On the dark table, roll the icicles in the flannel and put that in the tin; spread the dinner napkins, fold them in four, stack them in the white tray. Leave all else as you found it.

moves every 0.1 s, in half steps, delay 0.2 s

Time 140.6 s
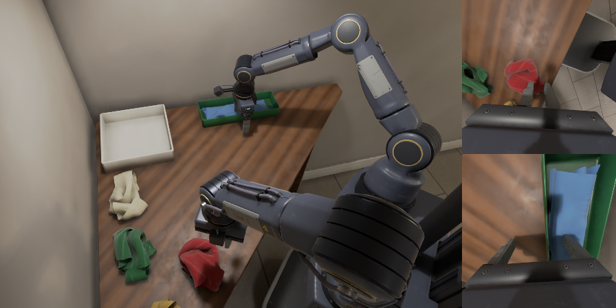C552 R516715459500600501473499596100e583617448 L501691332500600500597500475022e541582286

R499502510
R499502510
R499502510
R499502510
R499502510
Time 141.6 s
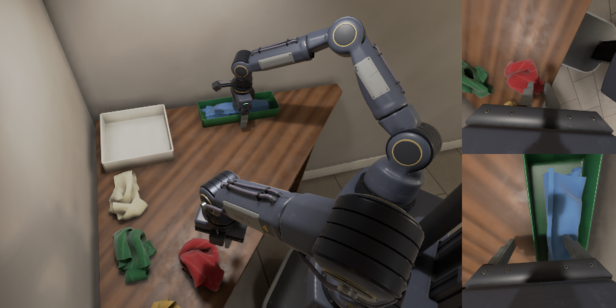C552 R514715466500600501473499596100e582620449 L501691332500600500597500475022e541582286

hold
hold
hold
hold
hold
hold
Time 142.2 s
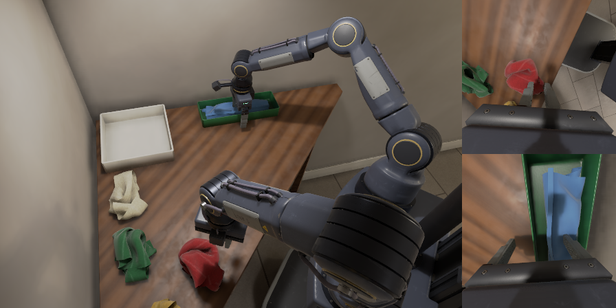C552 R514715466500600501473499596100e582621450 L501691332500600500597500475022e541582286

R503496498
R503492498
R502488499
R502484499
R501478497
R503474496
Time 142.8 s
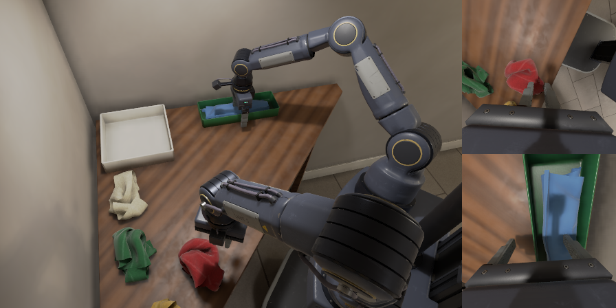C552 R514713466500600500473500596100e583619449 L501691332500600500597500475022e541582286

R503470496
R503466498501500502500
R504460503505500502500
R506456506508500502500
R507460508508500502500
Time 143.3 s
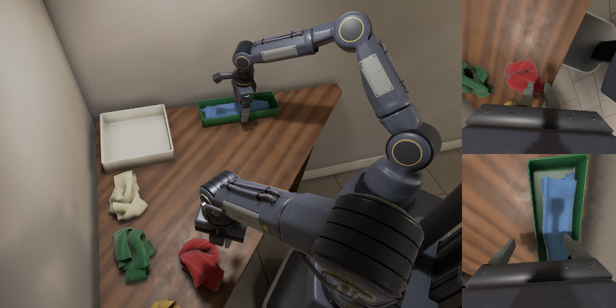C552 R515705466499600502473498596100e585614448 L501691332500600500597500475022e541582286

R507468508505500502500
R505482504503500501500
hold
hold
hold
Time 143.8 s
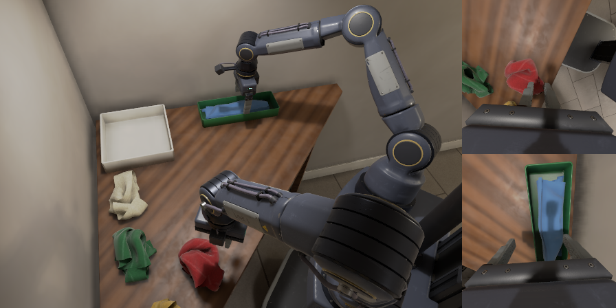C552 R516698467498600506473493596100e588610446 L501691332500600500597500475022e541582286

hold
Le489508488
Le483512478
Le483514478
Le483514478
Le483516478
Le481516479
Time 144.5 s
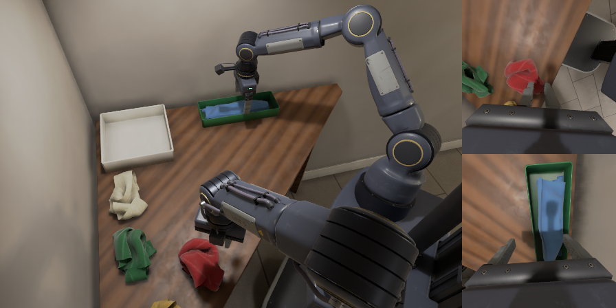C552 R516698467498600506473493596100e588610446 L501691332500600500597500475022e538584282

Le480518477
Le479522475
Le478524473
Le476526474
Le473530472
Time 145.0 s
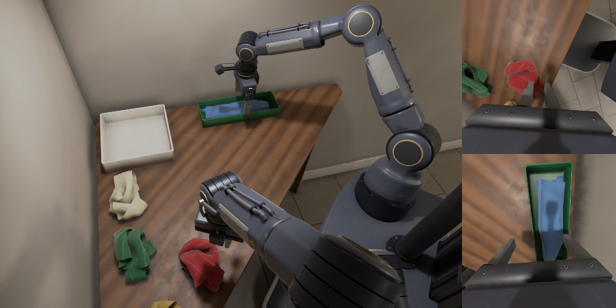C552 R516698467498600506473493596100e588610446 L501691332500600500597500475022e534589275

R502498499500498500496 L502500499501500502510e481526474
R506494494499498503500 L503502494503504505500e499510482
R510490490496496505500 L506504490506512510500
R514484485493492504500 L506504485509518516500
R515482482491490505496 L505506481511522519500
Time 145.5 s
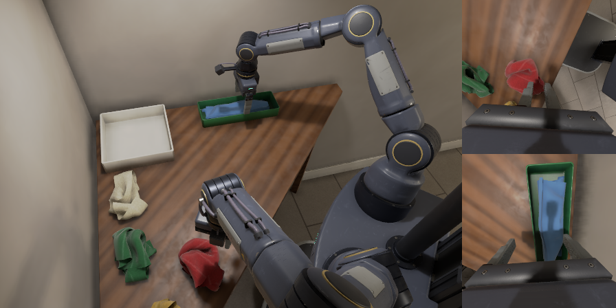C552 R516698467497600506472494596100e589610446 L501691331499600501596502474030e530594268

R518482479491488508500 L506508478515524522500
R519482480491490508496 L506506478515522522500
R519480480490490506500 L506506478512522521500
R519480480490488506496 L506508478512524521500
R518482479490490506500 L507508480514524520500
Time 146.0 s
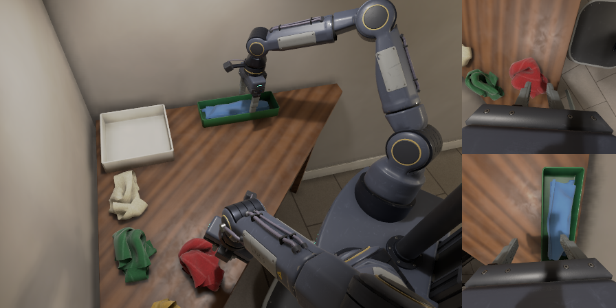C552 R520694462492600498464499593088e596606447 L503693326482597514587522457032e544587265

R518482479491490508496 L505508481515524522500
R518484479491488508500 L504508479515524522500
R518482479490490506496 L504508482515524522500
R518484479490490506500 L504510482513524523500
R520482475489488509496e536496507 L504512482514520520500
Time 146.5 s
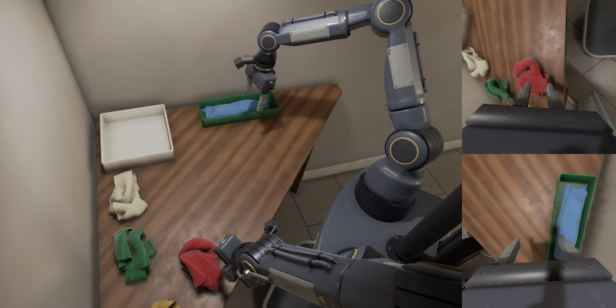C552 R525689456486598487454505589080e604603448 L504696321469590532569544443032e557582267

R528478464487484517500 L504514482514512517500
R534476454485482522496 L503518485516504516500
R534476451485482522500 L503522489515500514500
R534478451485482522496 L502522492514500513500
R534480451483482523500 L502522492514500513500
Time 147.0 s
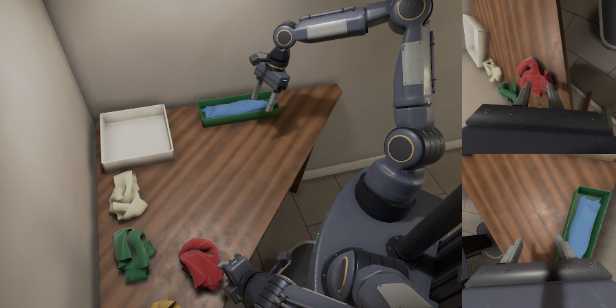C552 R531684448476594473442508581068e617600448 L504700317459577548550564441032e555590253

R534482454485484522496 L502522492513500511500
R524484466489488518500 L502516495509500508500
R514490480494492510496 L500510496506498506500
R508496491
R503498496498498501496 L502500499
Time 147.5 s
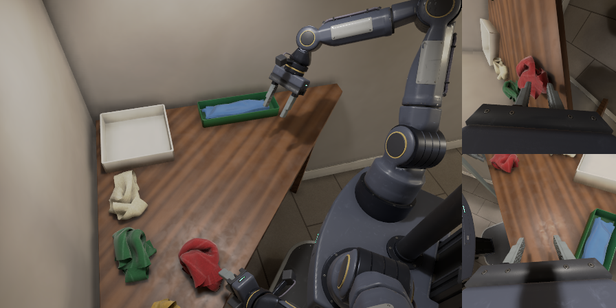C552 R540678435463583457428504570056e631597446 L504706315451565558542576451032e549603241

hold
R503500501499500498496
hold
R500498500500500500496
L501500502500500500496
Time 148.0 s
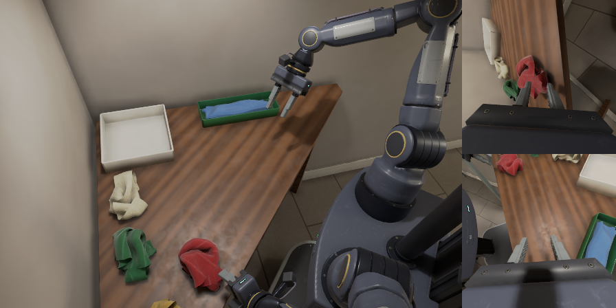C552 R540678434464582456427505569048e631598446 L504706315450565558542576451032e549603241

R502498499 L497504506
L492508509
L488510511
L491512512
L491512512
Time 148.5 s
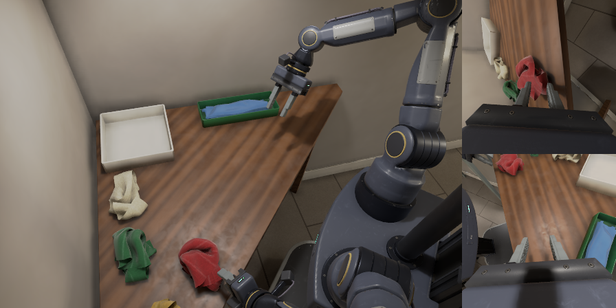C552 R540678434464582456427505569044e631598446 L503708316450565558542576451032e545604242

L490510510
L492510509
L495508507
L498504505
hold
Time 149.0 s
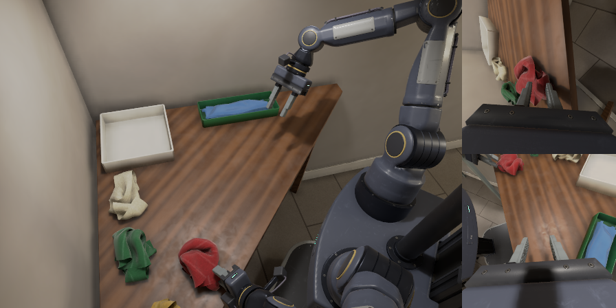C552 R540678434464582456427505569044e631598446 L500711320450565558542576451028e536608243

hold
L502498499500502500496
hold
hold
L502498499500500500496
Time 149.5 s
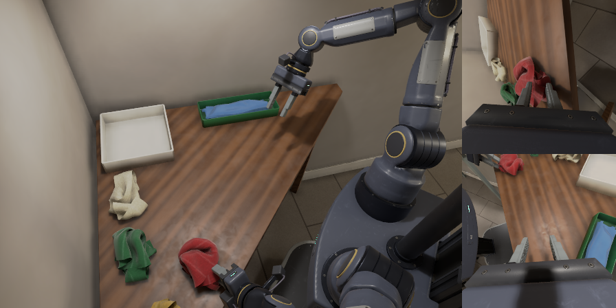C552 R540678434464582456427505569044e631597446 L500712320451565558542576451027e536609243

hold
L502498499500500500496
hold
L502500499500500500496
hold
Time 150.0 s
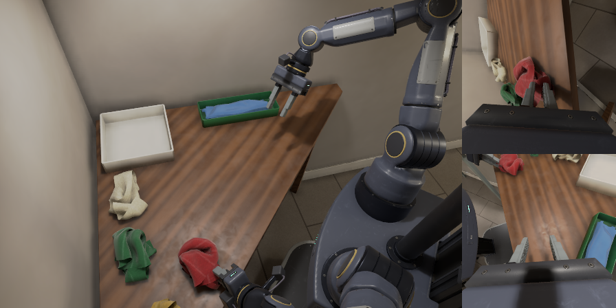C552 R540678434464582456427505569044e631598446 L500712320451565558542576451016e536608243

L500498500501500502497
L500498500
L502500499500500500497
hold
L502498499500500500497
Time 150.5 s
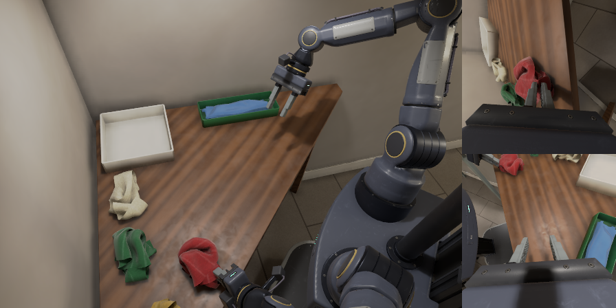C552 R540678434464582456427505569044e631598446 L500712320450564558542577451002e536609243

hold
hold
L502498499500500500505
hold
hold
hold
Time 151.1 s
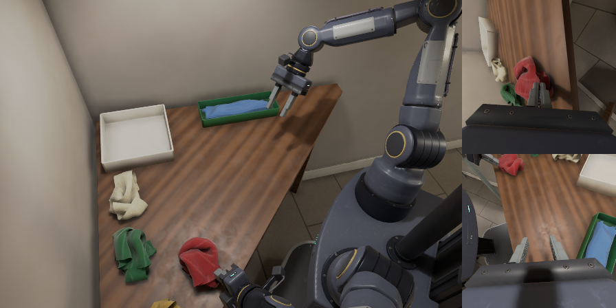C552 R540678434464582456427505569044e631598446 L500712320451565558542576451002e536608243

hold
hold
L501484502500502500500
L500468504497506499500
L501452506496512497500
L500444509495514496500
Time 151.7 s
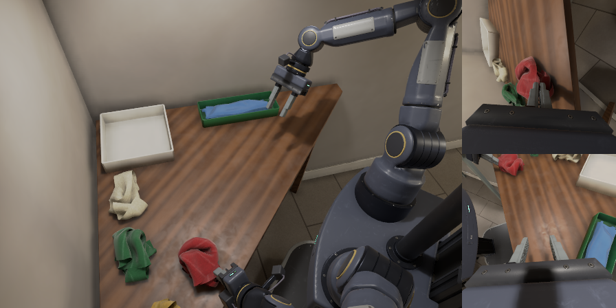C552 R540678434464582456427505569044e631598446 L499708320452565559541576449002e539604245

L500444509495514496500
L501448511495514496500
L498444513497510495500
L495436516498508492500
L496430525501504486500
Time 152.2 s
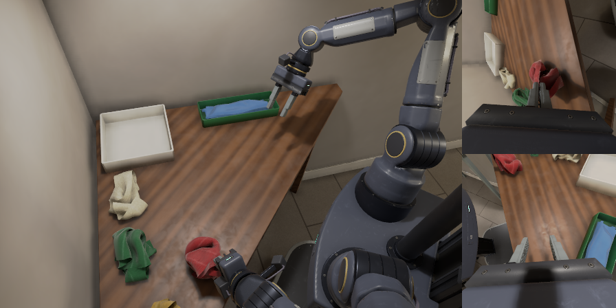C552 R540678434464582456427505569044e631598446 L499695323462570560538571441002e554602240

L496422534504500479500
L496416541507498475500
L497418543507496475500
L497416543507496475500
L497418543507496475500
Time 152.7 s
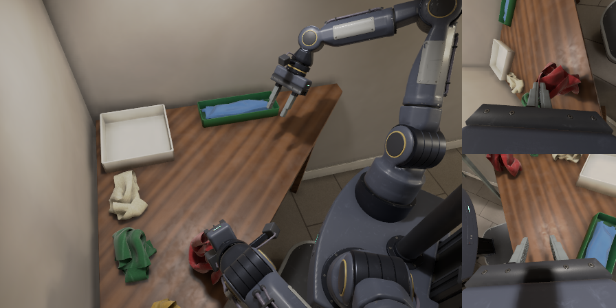C552 R540678434464582456427505569044e631598446 L498675331475574562550565443002e557608233

L497418543508496473500
L497420543506496474500e470476536
L499422544505496476500e474470540
L501426543505496476500e477472541
L502432540503496477500
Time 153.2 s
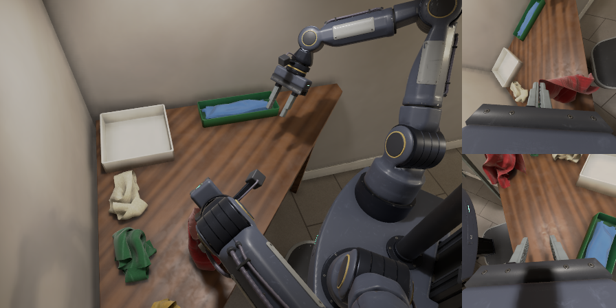C552 R540678434464582456427505569044e631598446 L496652343491575566567553449002e549604240

L502436540502496478500
L504438539502494478500
L505436541502494478500
L506436543502494478500
L506436543503494480500
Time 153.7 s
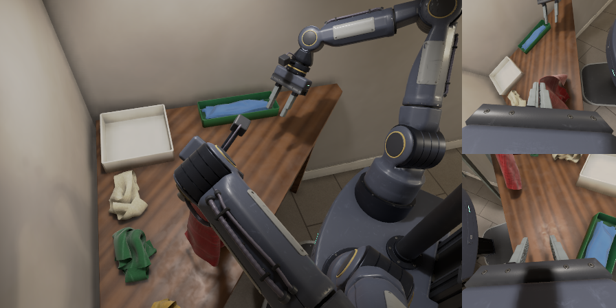C552 R540678434464582456427505569044e631598446 L497634355504574567580538453002e543596252

L505438541501496481500
L505440541500496479500
L506450536502496483500
L505462525502496487500
L503478514501498493500
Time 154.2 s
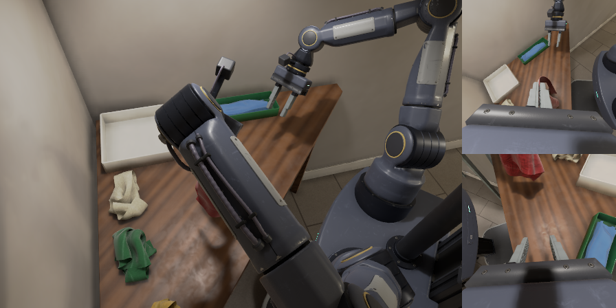C552 R540678435464582456427505569044e631598446 L498617367515572568588522457002e534593264

hold
L502496499
hold
hold
hold
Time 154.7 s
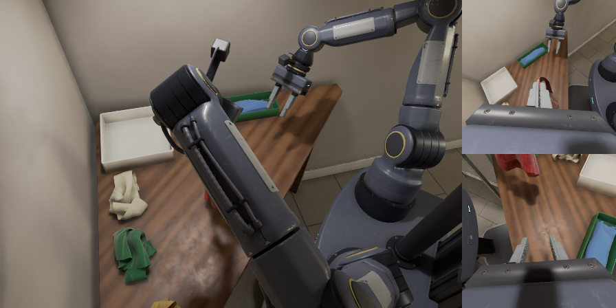C552 R540678435464582456427505569044e631598446 L498613369518571568589518458002e531594268

hold
hold
hold
hold
hold
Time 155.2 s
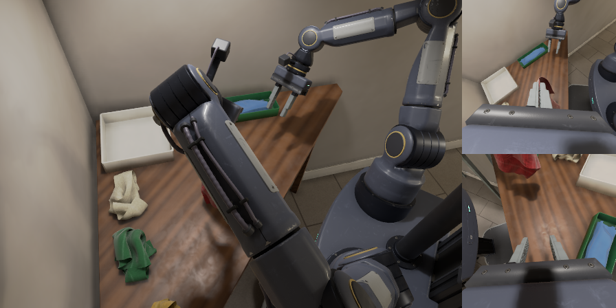C552 R540678435464582456427505569044e631598446 L498613369518571568589518458002e531594268

hold
hold
hold
hold
hold
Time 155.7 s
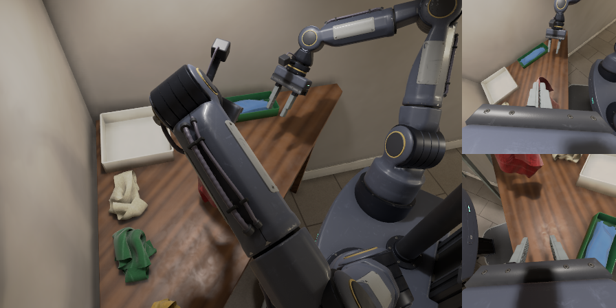C552 R540678435464582456427505569044e631598446 L498613369518571568589518458002e531594268

hold
hold
hold
hold
hold
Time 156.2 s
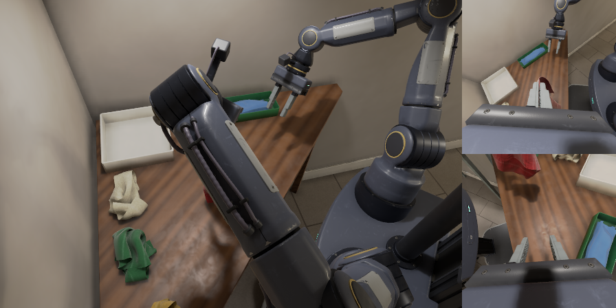C552 R540678435464582456427505569044e631598446 L498613369518571568589518458002e531594268

hold
hold
hold
hold
hold
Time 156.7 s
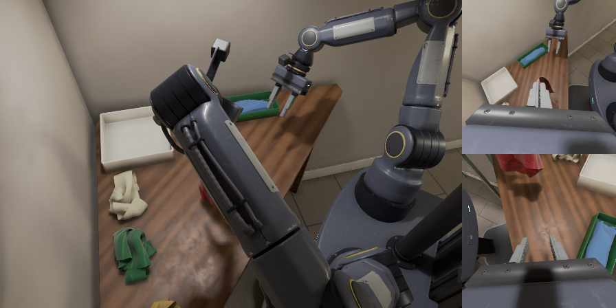C552 R540678435464582456427505569044e631598446 L498613369518571568589518458002e531594268

hold
hold
hold
hold
hold
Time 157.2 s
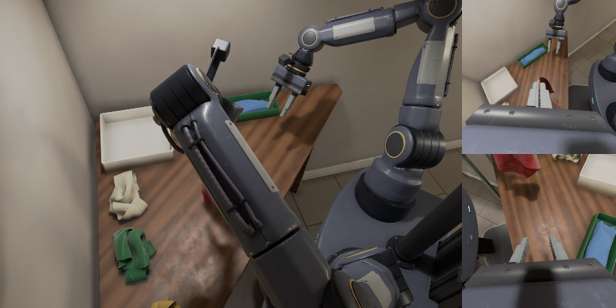C552 R540678435464582456427505569044e631598446 L498613369518571568589518458002e531594268

hold
hold
hold
hold
hold
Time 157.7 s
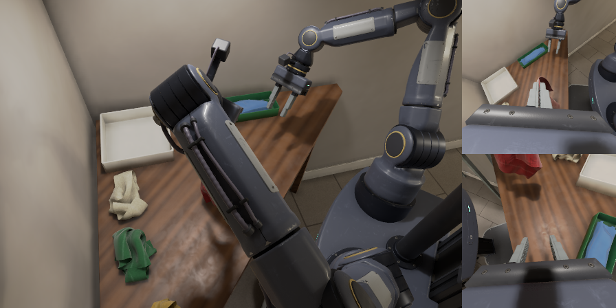C552 R540678435464582456427505569044e631598446 L498613369518571568589518458002e531594268

hold
hold
hold
hold
hold
